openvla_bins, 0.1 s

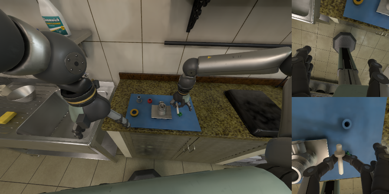R 214 63 656, 6 62 79, 100 2 -9, 7, tips 0 -14 144, 23 80 144, 0 10 146, -23 80 144. L -138 99 326, 0 67 74, 99 -8 7, 126, tips 0 76 145, 23 -74 147, 0 -74 147, -23 -74 147. Base. Camera 610, 0 -67 -74

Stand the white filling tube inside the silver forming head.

128 127 126 128 128 128 0 128 128 128 128 128 128 128 128 128 128 128 128 128 128 128 128 128 128 255 128 128 128 128 128 128 128 128 128 128 128 128 128 128 128
